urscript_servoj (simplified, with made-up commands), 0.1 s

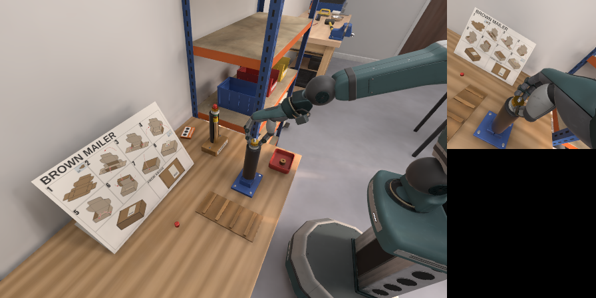R joints -8 4 110 22 22, 595 100 1006, 11 24 -96, 98 -17 7, 18, tips 10 32 123, 25 64 125, 6 65 124. Torso joints 486. Base. Camera 526 598 1440, 24 -68 -70, -93 -36 3
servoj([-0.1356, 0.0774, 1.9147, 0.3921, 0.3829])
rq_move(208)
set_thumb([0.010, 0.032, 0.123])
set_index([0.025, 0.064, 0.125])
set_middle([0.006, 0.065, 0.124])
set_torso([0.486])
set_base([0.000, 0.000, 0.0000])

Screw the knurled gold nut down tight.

servoj([-0.1259, 0.0732, 1.9308, 0.3812, 0.5491])
rq_move(251)
set_thumb([0.023, 0.063, 0.109])
set_index([0.021, 0.047, 0.119])
set_middle([0.005, 0.051, 0.118])
set_base([0.000, 0.000, -0.0005])
